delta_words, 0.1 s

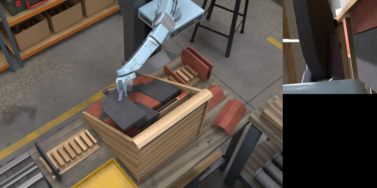R -72 1415 989, -12 -14 -98, 12 98 -15, 11. Base. Camera 1723, 1 81 59, 100 -2 0

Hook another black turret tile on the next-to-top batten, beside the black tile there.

R right 1 up 2 tipnear 1 close 11 B502557500
